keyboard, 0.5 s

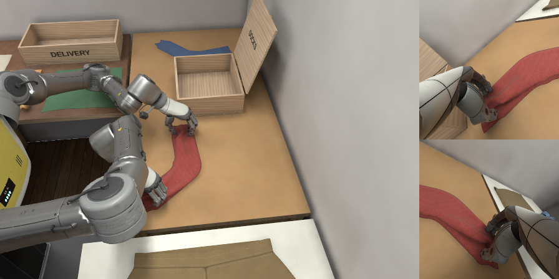R -173 871 519, 4 100 -3, 85 -5 -52, 41, tips 14 22 134, 25 79 136, 7 79 136, -11 80 131. L -96 872 783, 5 100 0, -100 5 -1, 42, tips 14 -22 134, 25 -80 136, 7 -79 135, -11 -78 131. Base. Camera 1697, 1 76 65, 100 -1 0

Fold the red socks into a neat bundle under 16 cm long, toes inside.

R> d2 r30 s5 q4 z12 thumb 0 -6 0 index 0 5 0 middle 0 6 0 ring 0 6 0 L> a1 r23 s2 e2 z12 thumb -1 5 0 index -1 -6 -1 middle 0 -6 0 ring 0 -7 0
